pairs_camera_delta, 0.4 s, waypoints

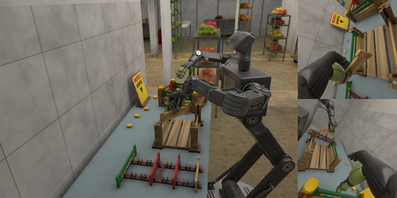R 270 -153 1686, -21 97 8, -66 -8 -75, 96, tips 15 -12 123, 21 106 124, 4 106 125, -13 107 122, -28 104 102. L 147 68 1288, -24 94 25, 39 33 -86, 4, tips 15 -36 124, 23 -56 125, 6 -54 125, -10 -42 56, -22 -42 51. Base. Camera 804, -7 -92 -39

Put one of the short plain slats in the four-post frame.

R: position x=+0 y=+0 z=+1 | L: position x=+40 y=-55 z=+130 rotation rx=+1.9 ry=+17.8 rz=+7.3 grip=-4 thumb thumb_x=+1 thumb_y=-15 thumb_z=-5 index index_x=-1 index_y=+7 index_z=-3 middle middle_x=+0 middle_y=+8 middle_z=-4 ring ring_x=+0 ring_y=+0 ring_z=+0 little little_x=+0 little_y=+0 little_z=+0 | base forward=+0 left=+0 turn_left=+0.0
